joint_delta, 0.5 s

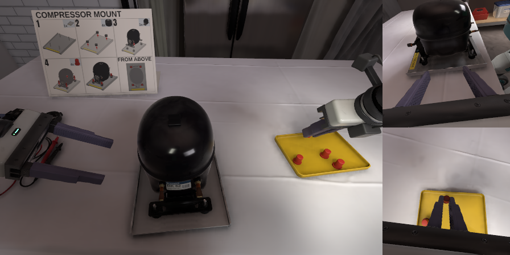R joints 111 68 -110 117 -105 64 46, 523 -303 816, 50 6 -87, 11 -99 0, 14. L joints 28 89 -36 117 -39 55 -75, 386 216 838, 15 -83 -53, -98 -18 -1, 86. Torso joints 195. Base. Head 3 44. Camera 152 5 1168, 72 4 -69, 6 -100 0

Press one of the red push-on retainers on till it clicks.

R499462510459615444262486 B500500500
